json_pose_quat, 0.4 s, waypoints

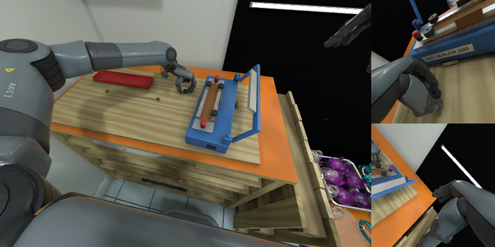R 522 -303 320, 0 0 -100, 97 26 0, 96, tips 17 -13 122, 29 106 123, 6 107 125, -18 107 121. L 660 121 30, 0 0 -100, -47 88 0, 29, tips 16 -24 123, 26 -70 125, 6 -69 125, -13 -41 64. Base. Camera 123 14 482, 59 12 -80, 19 -98 0
{"right": {"position": [0.522, -0.303, 0.320], "rotation": [0.000, 0.609, 0.793, -0.002], "gripper": 0.096, "thumb": [0.017, -0.013, 0.122], "index": [0.029, 0.106, 0.123], "middle": [0.006, 0.107, 0.125], "ring": [-0.018, 0.107, 0.121]}, "left": {"position": [0.660, 0.121, 0.030], "rotation": [0.000, -0.242, 0.970, -0.001], "gripper": 0.029, "thumb": [0.016, -0.024, 0.123], "index": [0.026, -0.070, 0.125], "middle": [0.006, -0.069, 0.125], "ring": [-0.013, -0.041, 0.064]}, "base": [0.000, 0.000, 0.000]}

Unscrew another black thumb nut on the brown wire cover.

{"right": {"index": [0.029, 0.106, 0.124]}, "left": {"position": [0.645, 0.109, 0.098], "rotation": [0.001, -0.122, 0.993, -0.002], "gripper": 0.030, "thumb": [0.017, -0.024, 0.124], "index": [0.025, -0.070, 0.125], "middle": [0.006, -0.070, 0.124], "ring": [-0.013, -0.041, 0.067]}}
